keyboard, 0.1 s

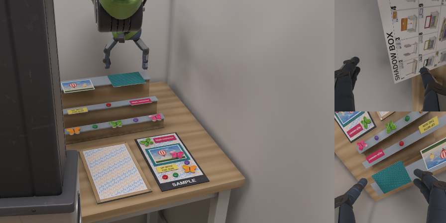R -101 564 1225, 0 100 0, -100 0 3, 102, tips 0 -60 145, 12 59 147, -12 59 147. L -710 427 1054, -31 71 63, 1 66 -75, 126, tips 0 75 145, 12 -74 147, -12 -74 147. Camera 740, 3 51 86, 100 -5 0

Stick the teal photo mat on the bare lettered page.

R> d1 r2 w2 q4
